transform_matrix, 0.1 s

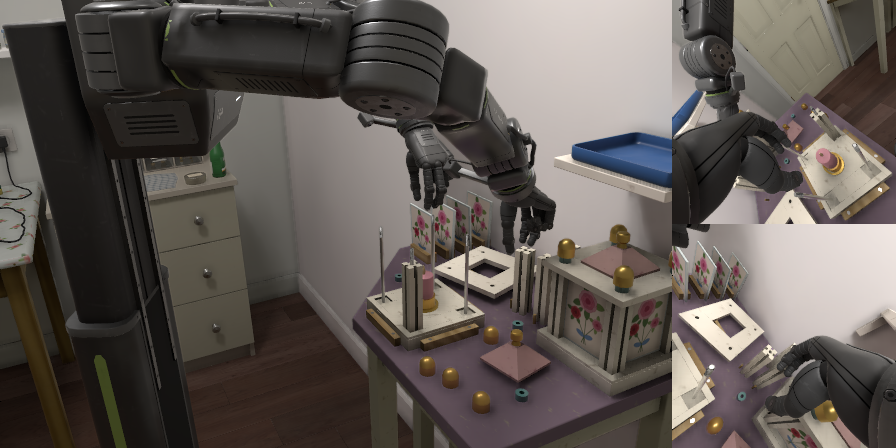R 564 -16 164, -1 0 -100, 69 72 -1, 35, tips 12 15 105, 20 63 105, 5 63 105, -8 34 55, -18 33 50. L 423 67 213, -1 0 -100, -42 91 0, 33, tips 13 -16 104, 20 -62 105, 5 -61 105, -9 -34 56, -18 -33 50. Base. Camera 352 -877 555, -8 92 -37, 100 6 -6
right matrix: -0.722 0.692 -0.012 0.564 0.692 0.722 -0.003 -0.016 0.006 -0.010 -1.000 0.164; gripper: 0.035; thumb: 0.012 0.015 0.105; index: 0.020 0.063 0.105; middle: 0.005 0.063 0.105; ring: -0.008 0.034 0.055; little: -0.018 0.033 0.050
left matrix: -0.908 -0.418 -0.005 0.423 -0.418 0.908 -0.003 0.067 0.006 -0.001 -1.000 0.213; gripper: 0.033; thumb: 0.013 -0.016 0.104; index: 0.020 -0.062 0.105; middle: 0.005 -0.061 0.105; ring: -0.009 -0.034 0.056; little: -0.018 -0.033 0.050
base: 0.000 0.000 0.000

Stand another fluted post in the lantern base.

right matrix: -0.699 0.715 0.000 0.588 0.715 0.699 -0.005 0.038 -0.004 -0.003 -1.000 0.153; thumb: 0.013 0.015 0.105; index: 0.020 0.064 0.105; little: -0.018 0.032 0.049
left matrix: -0.908 -0.420 -0.006 0.441 -0.420 0.908 -0.001 0.134 0.006 0.002 -1.000 0.216; gripper: 0.032; thumb: 0.012 -0.016 0.104; middle: 0.005 -0.062 0.105; little: -0.018 -0.033 0.049
